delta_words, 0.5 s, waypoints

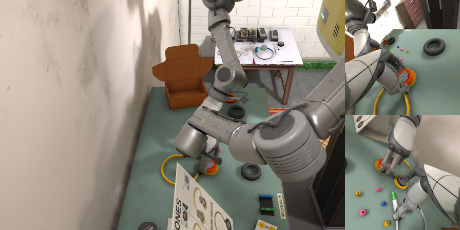R 69 847 826, -4 100 -2, -79 -4 -62, 104, tips 9 -10 133, 25 112 135, 7 111 136, -11 44 71. L 69 856 704, -1 100 0, -47 0 -88, 45, tips 14 -21 134, 26 -82 135, 6 -81 135, -11 -47 60. Camera 887, -4 67 75, 100 6 0

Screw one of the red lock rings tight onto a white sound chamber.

R right 2 down 9 away 2 tipaway 1 tipright 2 close 1t500500500i500501499m500494502r500500500 L left 1 down 1 cw 55 tipright 1 close 15t501469491i498518496m500515496r500500500
